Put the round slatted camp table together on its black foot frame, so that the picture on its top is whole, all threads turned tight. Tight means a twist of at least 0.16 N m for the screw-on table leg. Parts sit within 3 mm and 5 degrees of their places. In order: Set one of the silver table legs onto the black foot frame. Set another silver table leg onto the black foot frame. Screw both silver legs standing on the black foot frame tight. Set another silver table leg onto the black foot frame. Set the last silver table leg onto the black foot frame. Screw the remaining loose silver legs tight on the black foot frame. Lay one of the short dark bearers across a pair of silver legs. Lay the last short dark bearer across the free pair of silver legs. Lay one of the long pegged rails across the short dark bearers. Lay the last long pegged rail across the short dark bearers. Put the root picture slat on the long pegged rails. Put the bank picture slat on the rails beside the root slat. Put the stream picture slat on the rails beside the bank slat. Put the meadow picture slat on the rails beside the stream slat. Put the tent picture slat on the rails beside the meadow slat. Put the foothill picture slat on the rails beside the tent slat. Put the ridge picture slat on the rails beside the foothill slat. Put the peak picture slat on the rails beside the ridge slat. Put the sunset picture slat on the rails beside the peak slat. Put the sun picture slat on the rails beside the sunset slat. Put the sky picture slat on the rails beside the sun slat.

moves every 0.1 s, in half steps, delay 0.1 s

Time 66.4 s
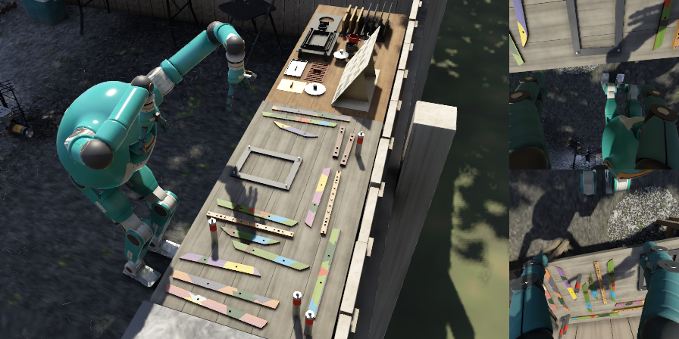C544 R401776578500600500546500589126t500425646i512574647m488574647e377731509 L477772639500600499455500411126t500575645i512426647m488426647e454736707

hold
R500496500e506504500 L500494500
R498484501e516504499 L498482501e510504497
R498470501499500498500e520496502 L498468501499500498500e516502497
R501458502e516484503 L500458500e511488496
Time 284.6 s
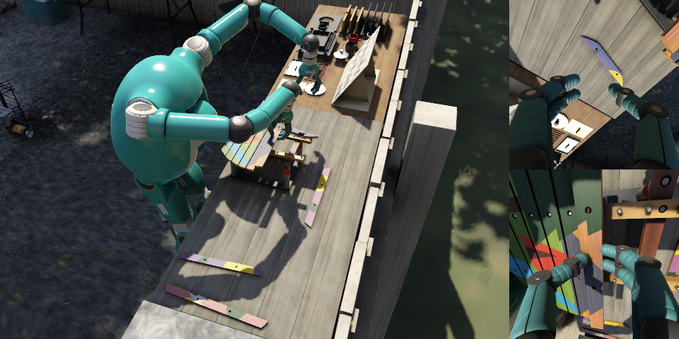C544 R514806620478597509591524466015t500484644i512516645m488516645e480748558 L551797688500600500403500474039t500529645i512473646m488473646e492719728

hold
hold
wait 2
R499498498
hold
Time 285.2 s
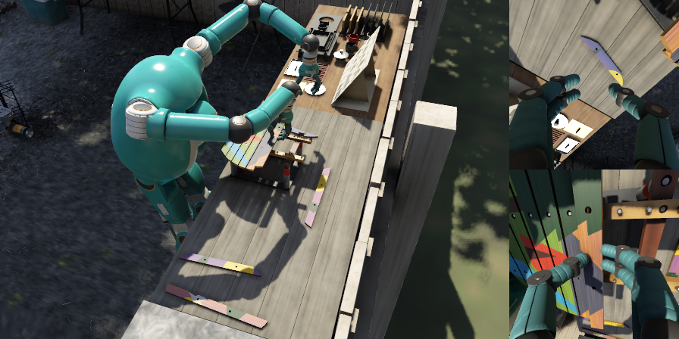C544 R514806620478597509591524467015t500484644i512516645m488516645e480748558 L551798688500600500403500474039t500529645i512473646m488473646e492719728

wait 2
R499502498t500530481m500483493
R499506496501500504500
R499508496
R499510498
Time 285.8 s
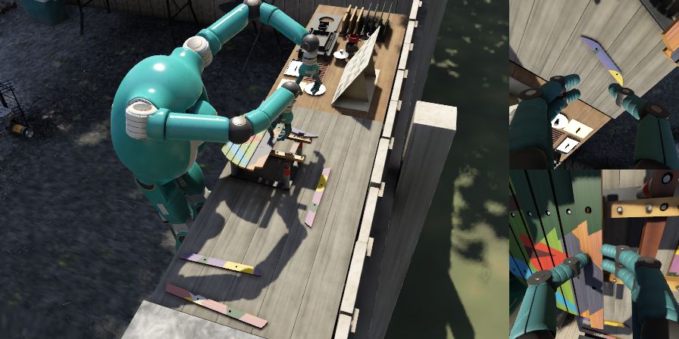C544 R514806620477597509591525467015t500484644i512516645m488516645e480749557 L551798688500600500403500474039t500529645i512473646m488473646e492719728

R500510500
R500510500
R500508500
R500510500
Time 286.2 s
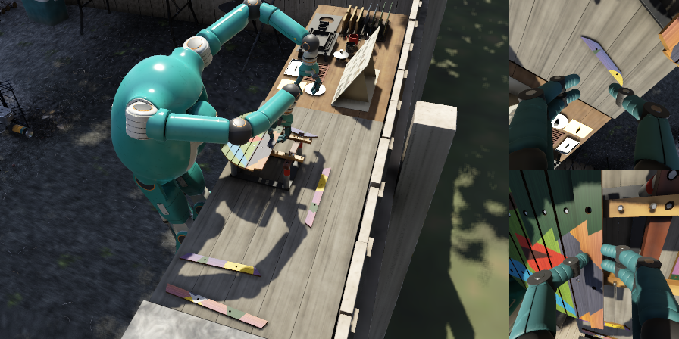C544 R514809620476597509591525467015t500484643i512516645m488517645e480750557 L551798688500600500403500474039t500529645i512473646m488473646e492719728

R500510500
R500510500
R500506500
hold
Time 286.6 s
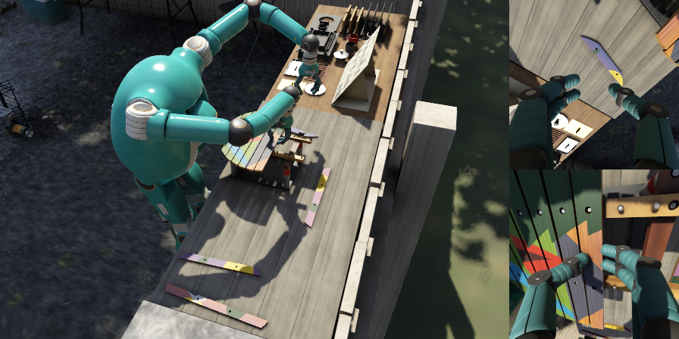C544 R514811620476597509591525467015t500484643i512516645m488517645e480751557 L551798688500600500403500474039t500529645i512473646m488473646e492719728

R500500500
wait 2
R502500499t500517492i500491497m500491497
Rt500501500i500499500m500499500
Rt500498500i500501500m500501500
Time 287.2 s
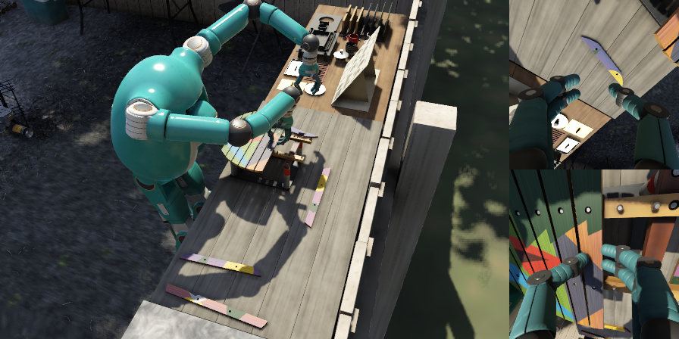C544 R514811620476597509591525467016t500484644i512517645m488517645e480752557 L551798688500600500403500474039t500529645i512473646m488473646e492719728

R500500500t500498500i500502500m500502500
hold
Rt500499500
R500496500t500496500i500504500m500503500 L500500500500494500500
R499472498t500490501i500507501m500507501 L500500500500466500500
